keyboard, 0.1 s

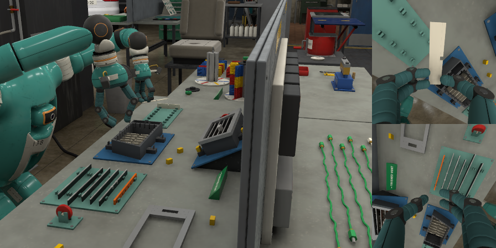R -174 350 1072, 18 98 0, -98 18 -8, 21, tips 0 -20 146, 12 18 147, -12 18 147. L -148 450 1573, 14 96 -24, 50 -28 -82, 17, tips 0 19 130, 12 -15 130, -12 -14 131. Base. Camera 554, 0 32 95, 100 0 0

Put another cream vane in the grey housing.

R> a1 r1 w21 q3 l2 L> a1 r6 s1 k2 e4 l1 x15
